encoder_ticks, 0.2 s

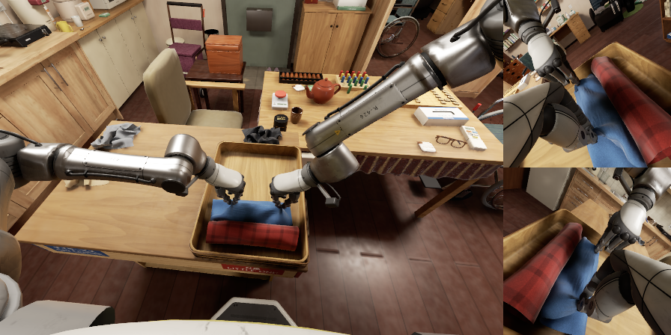R joints 105 40 -129 115 -149 1 -119, 454 -66 65, 0 0 -100, 8 100 0, 0, tips 17 41 134, 18 55 135, 7 49 68, -11 47 60. L joints 56 59 -80 131 65 -42 -3, 456 90 65, 0 0 -100, -5 100 0, 0, tips 17 -42 135, 18 -56 136, 7 -49 67, -11 -46 60. Torso joints 745. Base. Camera 132 6 638, 63 4 -78, 7 -100 0
3240,2506,581,3352,350,2056,691,0,17,41,134,18,55,135,7,49,68,-11,47,60,2683,2724,1134,3541,2784,1575,2017,0,17,-42,135,18,-56,136,7,-49,67,-11,-46,60,745,0,0,2048

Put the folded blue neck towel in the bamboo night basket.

3231,2496,577,3327,345,2043,693,0,21,79,115,25,20,114,7,48,68,-11,47,60,2684,2715,1130,3517,2795,1584,1998,0,22,-82,114,26,-19,114,7,-49,67,-11,-46,60,745,0,0,2048
